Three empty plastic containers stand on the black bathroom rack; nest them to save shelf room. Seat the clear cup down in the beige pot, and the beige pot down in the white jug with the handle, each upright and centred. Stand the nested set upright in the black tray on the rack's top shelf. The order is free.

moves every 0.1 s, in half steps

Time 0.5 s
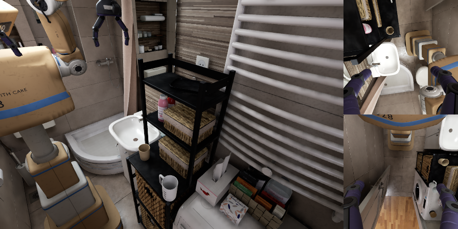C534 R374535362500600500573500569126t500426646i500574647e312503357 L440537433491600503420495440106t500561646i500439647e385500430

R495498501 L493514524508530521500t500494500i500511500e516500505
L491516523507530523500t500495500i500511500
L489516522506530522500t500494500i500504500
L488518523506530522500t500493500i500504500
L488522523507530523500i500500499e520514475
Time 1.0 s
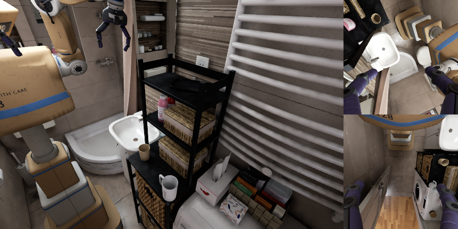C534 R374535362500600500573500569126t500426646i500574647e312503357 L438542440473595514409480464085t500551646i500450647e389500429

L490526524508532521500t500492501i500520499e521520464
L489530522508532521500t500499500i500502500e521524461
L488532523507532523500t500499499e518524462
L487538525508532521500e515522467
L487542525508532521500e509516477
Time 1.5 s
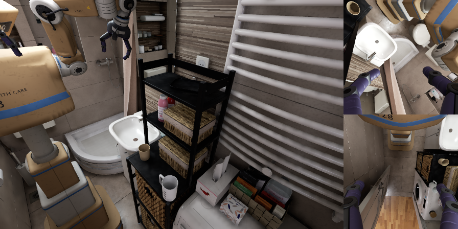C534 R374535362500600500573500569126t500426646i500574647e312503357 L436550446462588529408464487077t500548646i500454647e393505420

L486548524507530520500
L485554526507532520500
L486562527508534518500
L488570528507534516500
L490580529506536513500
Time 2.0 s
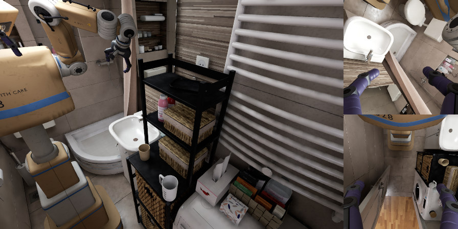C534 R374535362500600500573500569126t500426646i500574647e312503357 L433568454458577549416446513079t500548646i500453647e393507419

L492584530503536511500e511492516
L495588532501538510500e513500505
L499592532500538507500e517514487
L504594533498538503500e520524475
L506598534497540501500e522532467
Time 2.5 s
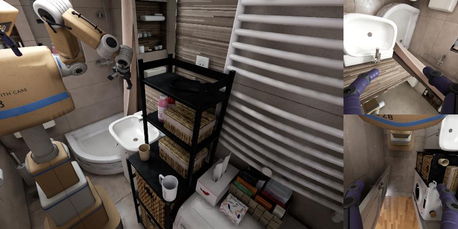C534 R374535362500600500573500569126t500426646i500574647e312503357 L435594463471573562430439539079t500548646i500453647e398509418

L507598535497540498500e530532469
L510598534495538497500
L515598534492538493500
L517598534492540490500e542560465
L518596532492540490500e541578455
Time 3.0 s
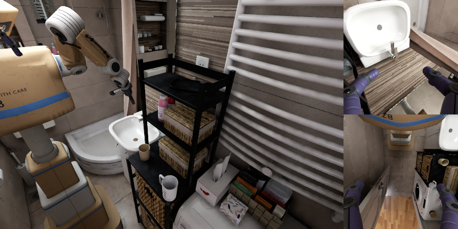C534 R374535362500600500573500569126t500426646i500574647e312503357 L440622472497576565447444563079t500548646i500453647e408520410

L520596528491538488500e545592455
L521594527490536485500e547604460
L524594526490536482500e548620470
L524592526490536482500e542632476
L524588522490536482500e529640482
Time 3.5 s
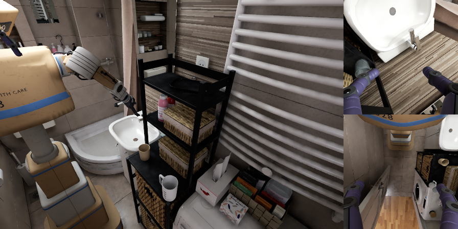C534 R374535362500600500573500569126t500426646i500574647e312503357 L447648479526580554464456582079t500548646i500453647e420549400

L524586519488536481500e522646494
L525582517486534480500e508652507
L527580514483534481500e497650517
L529578510482534483500
L529574510481534484500
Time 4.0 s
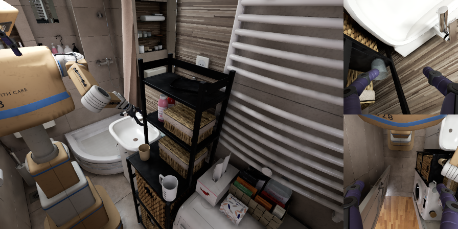C534 R374535362500600500573500569126t500426646i500574647e312503357 L455670482551580532485472595079t500548646i500453647e422588403

L528568507481534489500e509592559
L530564504480534490500
L531558502477534491500e517566573
L531550502478534494500e503568569
L532542501480532495500
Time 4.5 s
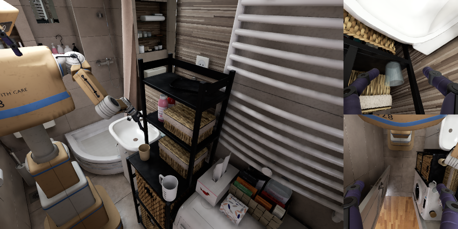C534 R374535362500600500573500569126t500426646i500574647e312503357 L463686482561579500513491599079t500548646i500453647e425609420

L526534499482528499500
L518524497486524501500
L510512499490516501500
L503502499
hold
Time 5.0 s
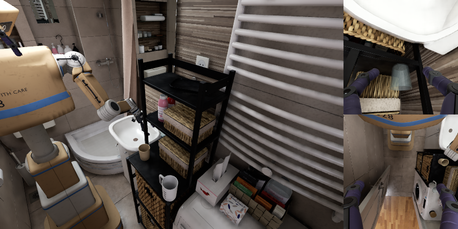C534 R374535362500600500573500569126t500426646i500574647e312503357 L467691481559579483527500596079t500548646i500453647e421619430

hold
hold
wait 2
L495494501
hold
hold
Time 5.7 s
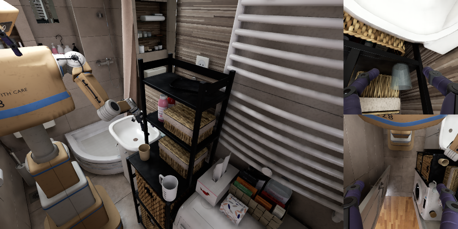C534 R374535362500600500573500569126t500426646i500574647e312503357 L467691481559579483527500596079t500548646i500453647e421619430

hold
L520496493t500497500i500505500e505496503
L544498484500502500500t500489500i500516499
L563498480500504500500t500495501i500508500
L573498478t500502500i500496500
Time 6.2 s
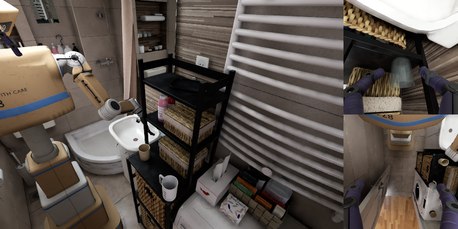C534 R374535362500600500573500569126t500426646i500574647e312503357 L476691479559579482529500596061t500541646i500463646e422618430

L569498478499502497500e528482512
L561498480499502497500e531478514
L547498484
L529496490
L515494495
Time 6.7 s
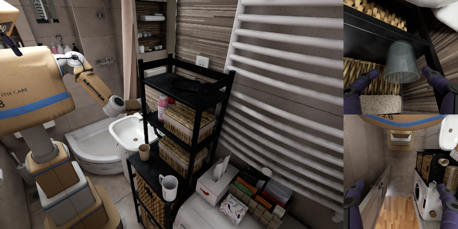C534 R374535362500600500573500569126t500426646i500574647e312503357 L491692474559578481530500595075t500546646i500454647e428615433

hold
L498496499
hold
L497498501500502500500t500495500i500506500
L499496502i500510500
L502496501t500495500i500505500
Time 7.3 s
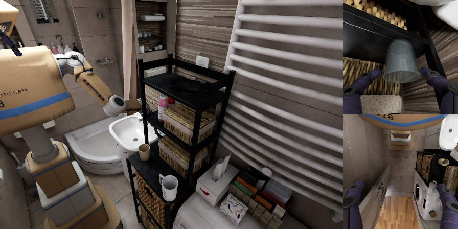C534 R374535362500600500573500569126t500426646i500574647e312503357 L492692474559578481531500595068t500543646i500458647e428615434

Lt500495500i500505500
Lt500495500i500504500
Lt500498500
L495494501t500496500i500510499
L478490506500498500500t500492499i500515497
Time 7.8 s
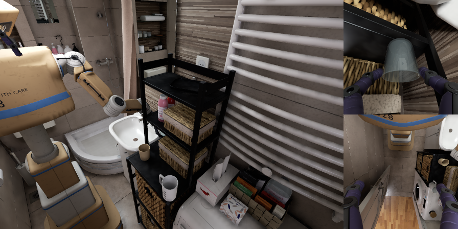C534 R374535362500600500573500569126t500426646i500574647e312503357 L492692474559578481531500595062t500540646i500461647e428614434

L458484512500494500500
L437480516500486500500t500489499i500514498
L425480520501478503500
L429482518501470505500
L439486517501466505500i500514498
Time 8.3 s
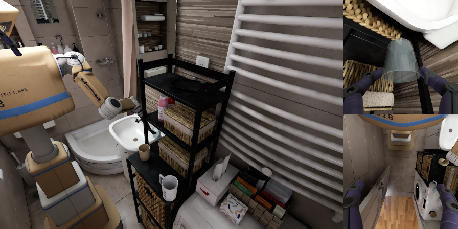C534 R374535362500600500573500569126t500426646i500574647e312503357 L475687479560580493512500599061t500540646i500463647e425613426

L447490515500464507500e507470469
L450492510499464506500e508466470
L448488502499464506500
L442482491499464509500
L435472473498466511500
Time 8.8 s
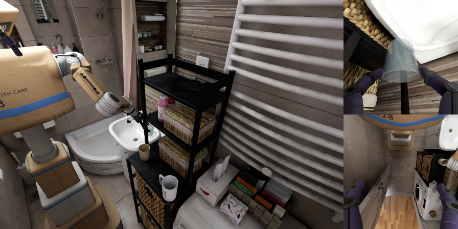C534 R374535362499600500573500569126t500426646i500574647e312503357 L463685481555583510482500598061t500540646i500463647e428602417

L431462452497472512500
L434458435497488512500
L440458425497504512500
L451462422497520510500
L465468426499532506500
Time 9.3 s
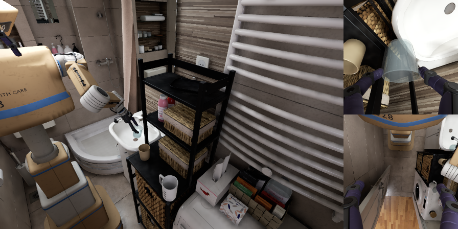C534 R374535362500600500573500569126t500426646i500574647e312503357 L446674462545589510479500598061t500540646i500463647e422588402

L482472429498538503500
L495476434500538500500
L508476440499538497500
L516476442499538495500e522466511
L528478445496536491500e520480510
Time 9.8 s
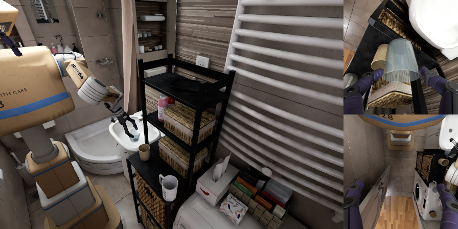C534 R374535362500600500573500569126t500426646i500574647e312503357 L447669446548588494513499599061t500540646i500463647e423577401

L537482445495536488500e519482511
L547486444497532486500e507480504
L551492449495526485500e496494495
L549496457497518486500e484500488
Re503498499 L538498471497510489500e484502488
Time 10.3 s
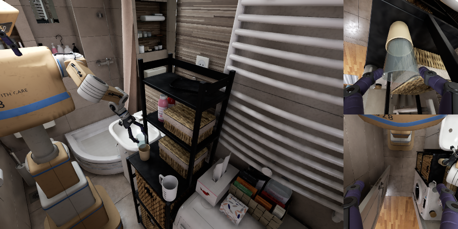C534 R374535362500600500573500569126t500426646i500574647e312504357 L460667432554581480536500593061t500540646i500463647e423575400

L520500486497504493500e489504491
hold
hold
hold
hold
hold
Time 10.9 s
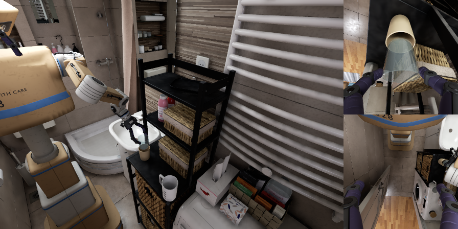C534 R374535362500600500573500569126t500426646i500574647e312503358 L462667431556580478537500593061t500540646i500463647e422575399

L496518502
L496542502500498500500
L496554502500496500500
L495556501500492500500e500524507
L495546501501492498500e490530501
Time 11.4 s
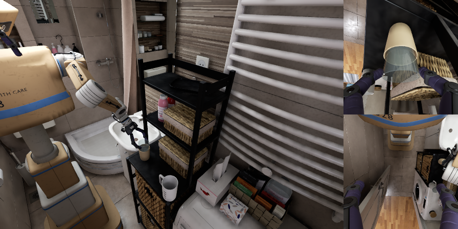C534 R374535362500600500573500569126t500426646i500574647e312503358 L462679431556580479534501594061t500540646i500463647e421581400

L495532501501494498500e476532490
L496514500e481522493
hold
hold
hold
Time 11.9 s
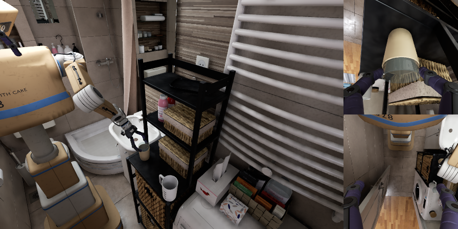C534 R374535362500600500573500569126t500426646i500574647e312503358 L462683431557580481532500595061t500540646i500463647e417585399

L497498501t500493499i500511499
L497496501t500498500i500504500
L497496501t500501500i500499500
L497498501t500503500i500497500
L500512500501496505500t500505500i500495500
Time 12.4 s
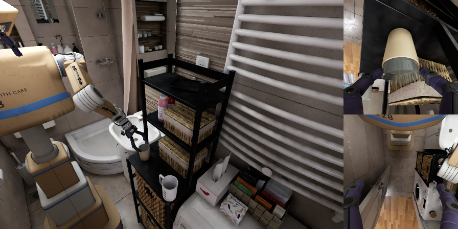C534 R374535362500600500573500569126t500426646i500574647e312503358 L462683431556580481531500595065t500542646i500460647e417585398

L501526498504494509500t500509500i500490500
L500520500503496507500t500505500i500492500
L497506501501498503500i500495500
Li500499500
hold
Lt500495500i500506500
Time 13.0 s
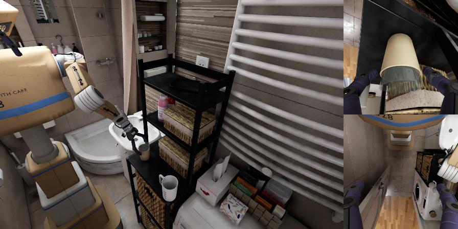C534 R374535362500600500573500569126t500426646i500574647e312503358 L462687431553583484529500596079t500548646i500452647e418586399

L498494499t500490500i500510500
L499494497t500497500i500504500
L498496499t500499500i500503500
L498496499t500498500i500504500
L502480497t500493499i500510499
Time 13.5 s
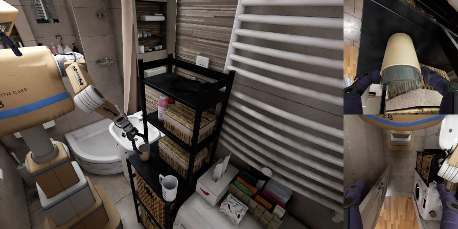C534 R374535362500600500573500569126t500426646i500574647e312503358 L462687431553583484529500596069t500543646i500458647e418586399

L509460489500502500500t500489499i500516498
L522448471500504500500
L537446454500506500500t500489499i500517498
L552446440500510500500
L558450430500512500500
